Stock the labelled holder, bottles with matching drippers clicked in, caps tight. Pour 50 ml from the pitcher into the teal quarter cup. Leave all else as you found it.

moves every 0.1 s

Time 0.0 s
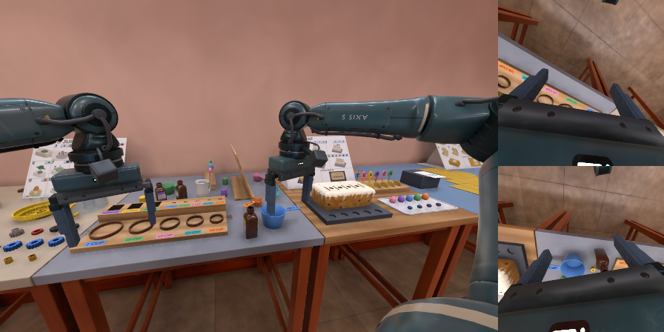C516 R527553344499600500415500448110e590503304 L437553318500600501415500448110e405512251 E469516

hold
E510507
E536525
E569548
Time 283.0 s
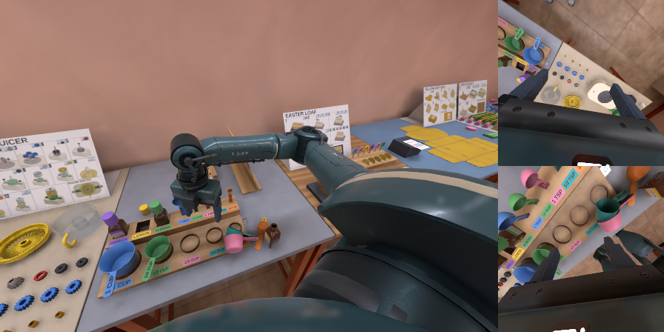C538 R468601321500600499598500479079e540557343 L375543249500600500423500436110e382516180 E460538

R506506500498498501500
R513513500494495501500
R524522500485489502500
R532527499477483503500
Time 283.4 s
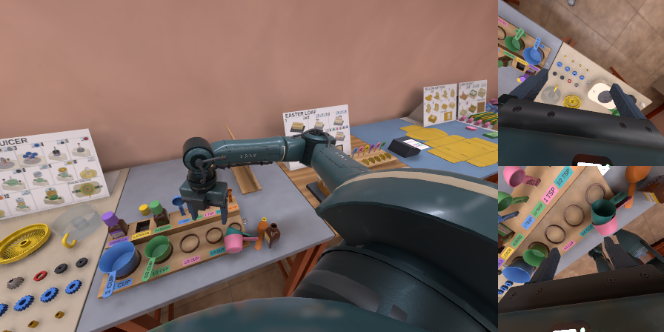C538 R474606321499599489599499487079e548559343 L375543249500600500423500436110e382516180 E460538

R534529499475482502500
R531526499478484500500
R523519500485489500500
R515512500492494500500
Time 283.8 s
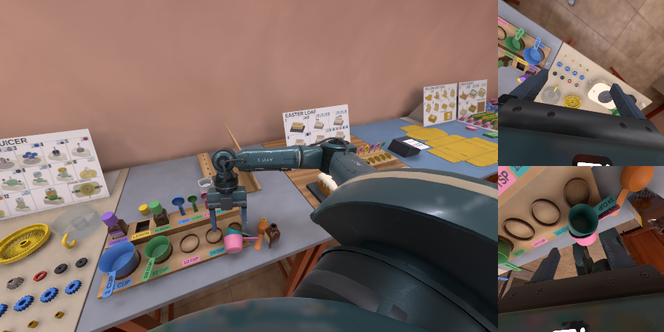C538 R486617321504591459600500510079e560563339 L375543249500600500423500436110e382516179 E460538

R508506500
R503502500500499499500
hold
hold
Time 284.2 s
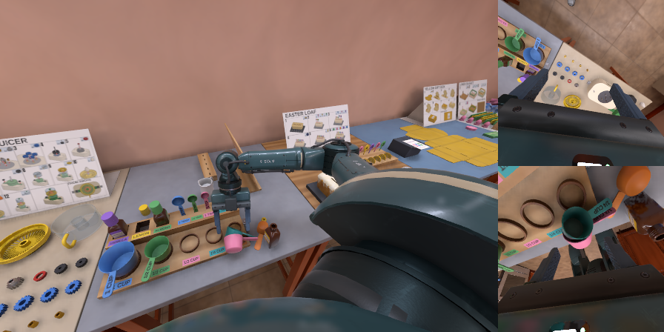C538 R489618321505590457599500512079e561564339 L375543249500600500423500436110e382516180 E460538

hold
hold
R499505499
R498511497500499500500
R498518493
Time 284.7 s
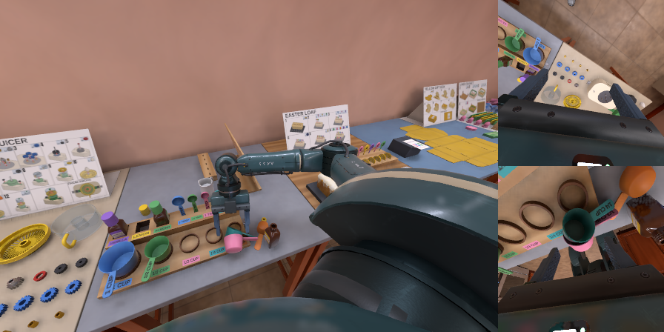C538 R488621320506590457599500513079e560565339 L375543249500600500423500436110e382516180 E460538

R500523490500499500500
R501523489
R501520491
R501514493
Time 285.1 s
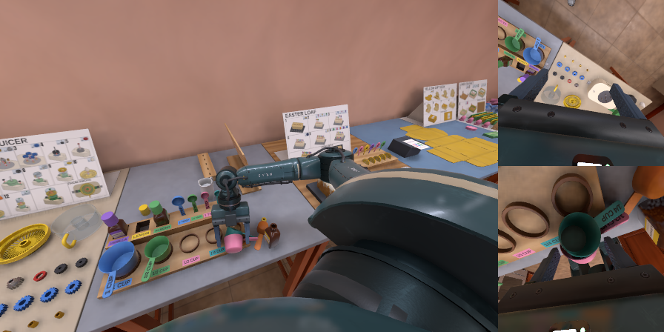C538 R488631316506590457599500513079e559569338 L375543249500600500423500436110e382516180 E460538

R501510495
R500505497
hold
hold
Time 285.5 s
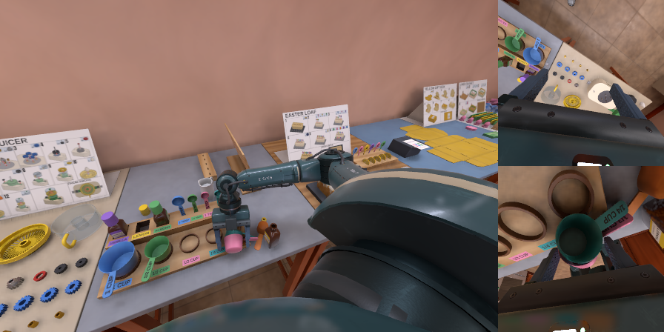C538 R488632315506590457599500513079e559570337 L375543249500600500423500436110e382516180 E460538

R500500500500500500460
R500500500500500500460
R500500500500500500460
R500500500500500500460
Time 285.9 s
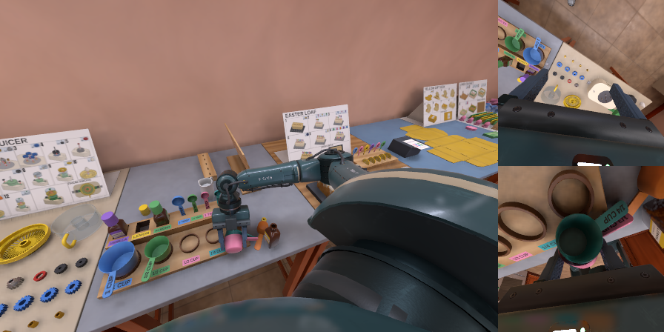C538 R488632315506590457599500513059e559570337 L375543249500600500423500436110e382516180 E460538

R500500500500500500490
R500500500500500500490
R500499500500500500490
R501499496
R501499492
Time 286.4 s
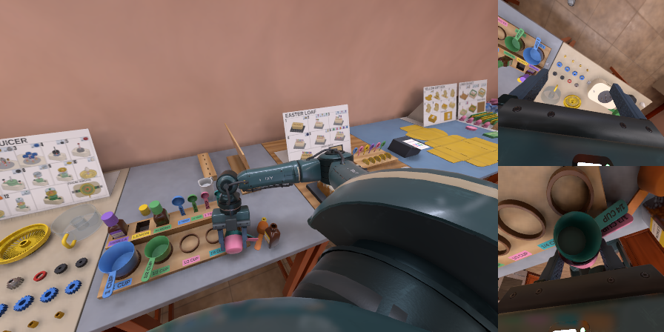C538 R489632314506590457599500513058e560570337 L375543249500600500423500436110e382516180 E460538

R502499489
R502499489
R501499489
R501500491
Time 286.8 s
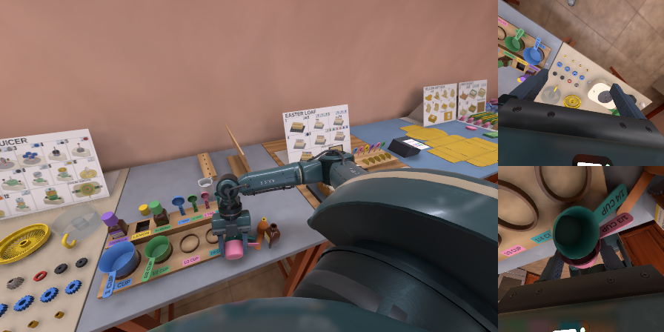C538 R489632309506590457599500513058e560570337 L375543249500600500423500436110e382516180 E460538

R501500494
hold
R500499500
hold
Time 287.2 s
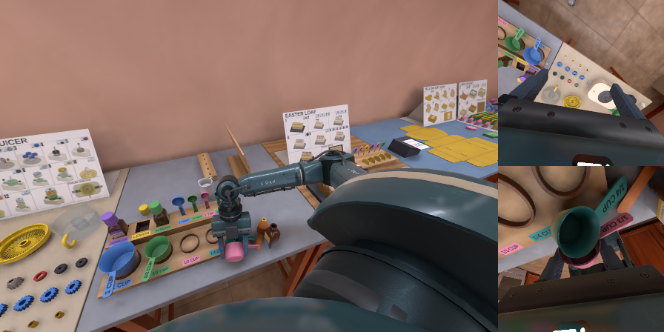C538 R489632308506590457599500513058e560570337 L375543249500600500423500436110e382516180 E460538

hold
hold
R501500496
R501498491
R502493488
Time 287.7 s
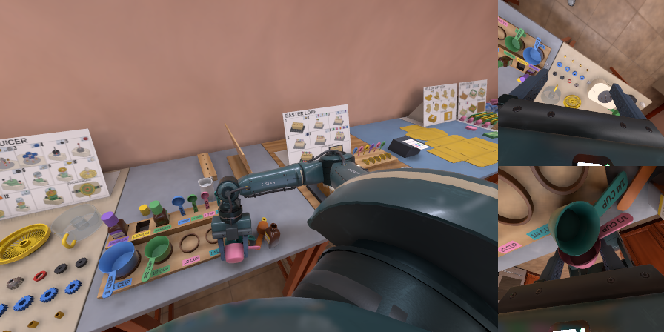C538 R490631306506590457599500513058e561570337 L375543249500600500423500436110e382516180 E460538

R502486488
R501476492
R500467498
R502460504500500500500
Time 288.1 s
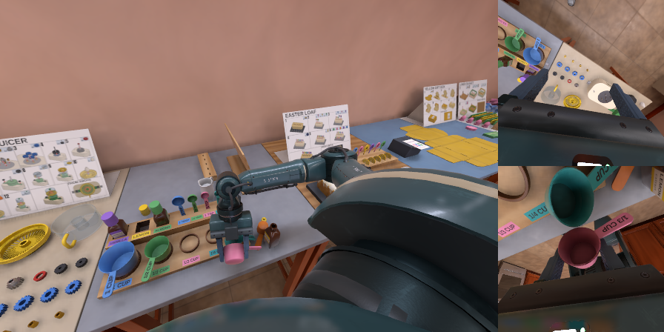C538 R490622303506590457599500513058e561568338 L375543249500600500423500436110e382516180 E460538

R506457510502501500500
R513464524507505501500
R519474537513508501500
R523485544517511500500
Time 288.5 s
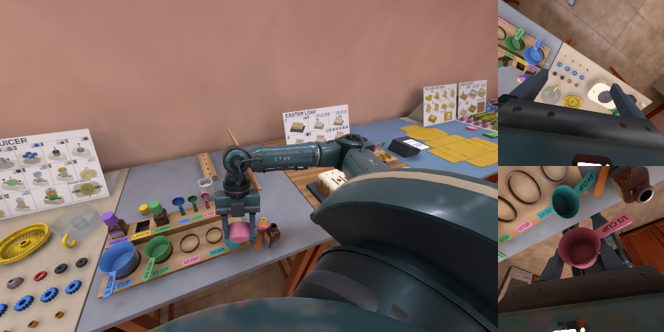C538 R495607312502594467600500507058e569558338 L375543249500600500423500436110e382516180 E460538

R523493546520513500500
R522499544521514499500
R522502542521514498500
R522505540521514496500
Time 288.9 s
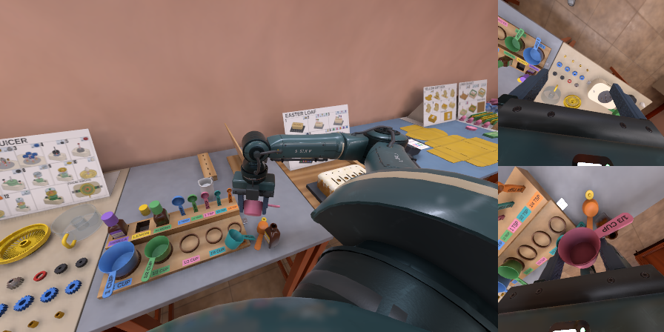C538 R505605331499600496599500487058e581552334 L375543249500600500423500436110e382516180 E460538

R521507538521514495500
R521509537521514495500
R521510537521514494500
R522513537521515492500e499502501
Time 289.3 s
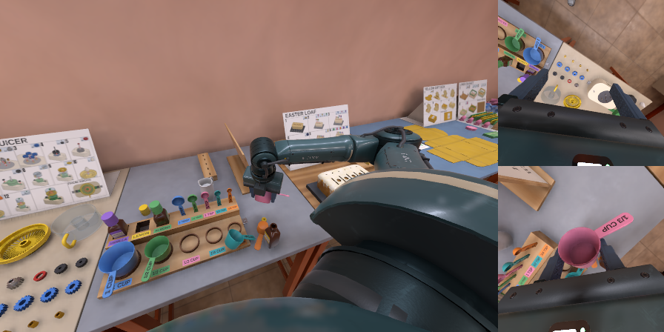C538 R514609347509596525594500466058e584551331 L375543249500600500423500436110e382516180 E460538

R522516537520514491500
R523520537519514490500
R523525536518514490500
R521530531515512491500
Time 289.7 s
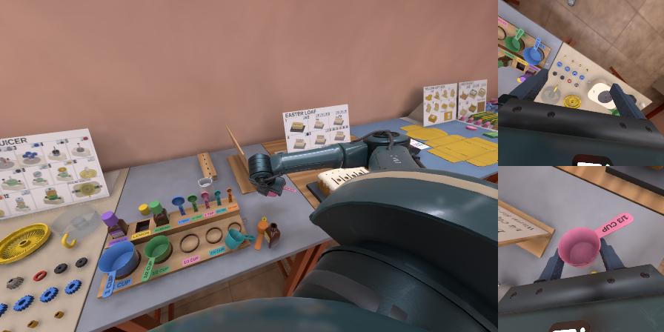C538 R524617363529583547585500447058e581555333 L375543249500600500423500436110e382516180 E460538

R518533525512509492500
R512532517508505494500
R506529510504503497500
R502522504
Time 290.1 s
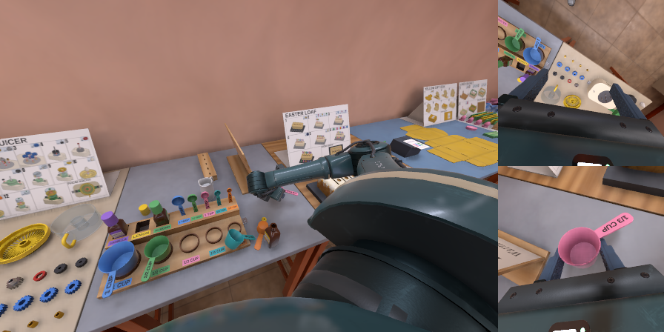C538 R529630371541574553579500439058e576562334 L375543249500600500423500436110e382516180 E460538

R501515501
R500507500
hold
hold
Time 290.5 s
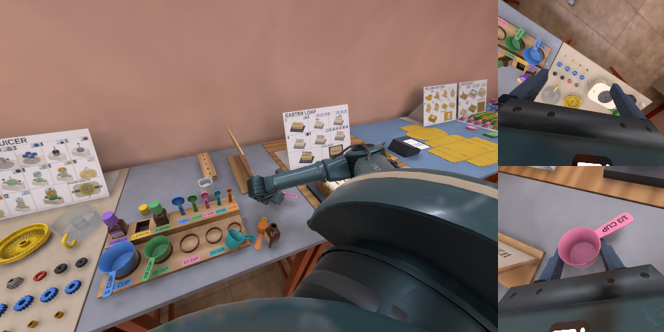C538 R530634372541574553579500439058e576563334 L375543249500600500423500436110e382516180 E460538

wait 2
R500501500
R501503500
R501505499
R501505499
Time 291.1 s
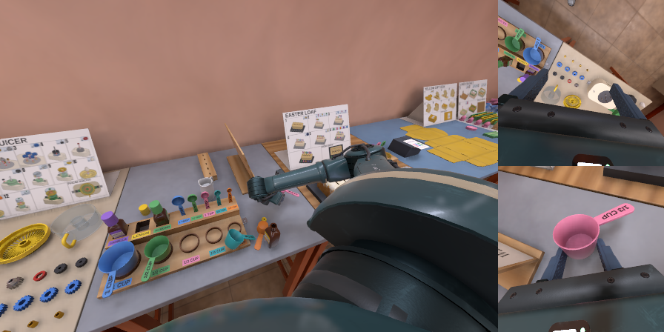C538 R530635372541574553579500439048e575564334 L375543249500600500423500436110e382516180 E460538

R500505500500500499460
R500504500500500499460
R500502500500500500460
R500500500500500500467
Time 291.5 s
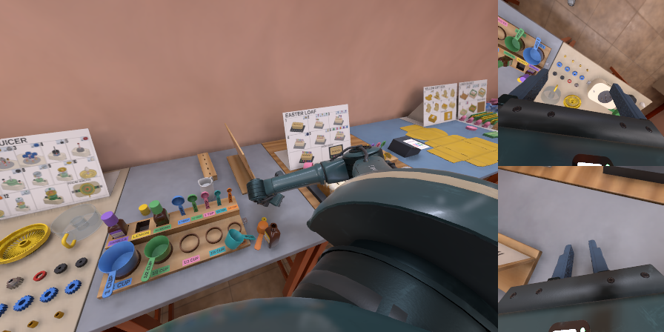C538 R530637372542574553579500439024e575564334 L375543249500600500423500436110e382516180 E460538

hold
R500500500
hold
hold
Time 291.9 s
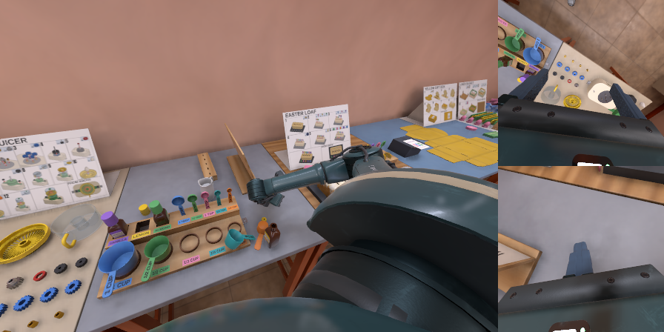C538 R530636372542574553579500439000e575564334 L375543249500600500423500436110e382516180 E460538

R497492498500496500540
R494483495500489501540
R488473491500477502540
R484467488500467502540
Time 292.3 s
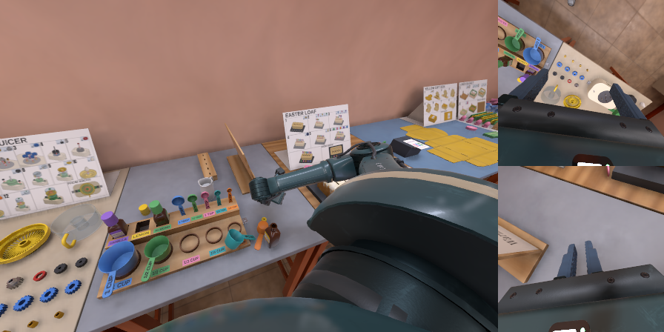C538 R527630370531574560588501453021e580560332 L375543249500600500423500436110e382516180 E460538

R481466486500459503540
R480469485500456503540
R479473482499455503536
R478476480498454503500
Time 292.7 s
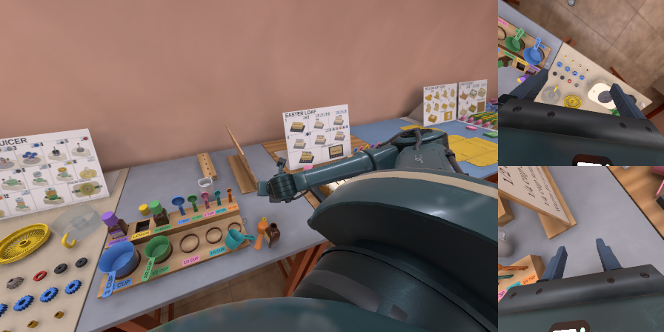C538 R519617363488575565599504514057e595547323 L375543249500600500423500436110e382516180 E460538

R478480477498454503500
R479483476497455503500
R482487477497461502500
R485491480498467502500
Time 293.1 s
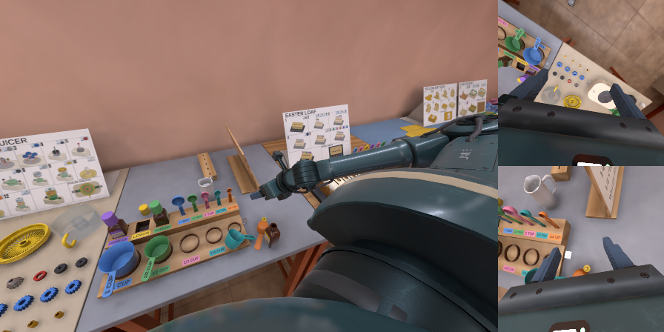C538 R510609353451576542571508570075e604537313 L375543249500600500423500436110e382516180 E460538

R487494481498470502500e499486498
R487495482498471501500e496486504
R487497482499473500500e496494506
R488498481499473501500e495506506
